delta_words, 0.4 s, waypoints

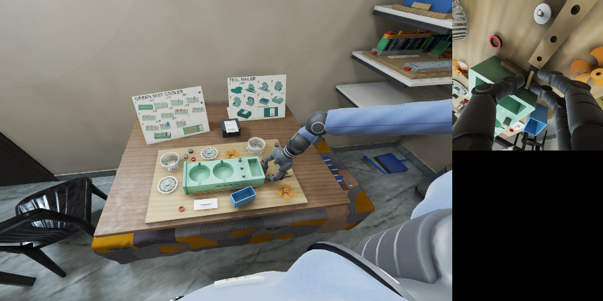R 208 732 523, -34 94 8, 53 26 -81, 16, tips 0 -17 176, 15 28 178, -15 15 178. Base. Head -18 47. Camera 1598, 0 73 68, 100 0 0

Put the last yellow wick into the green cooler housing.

R left 1 down 10 tipaway 0 close 1t500501500i500500500m500500500 B500500500
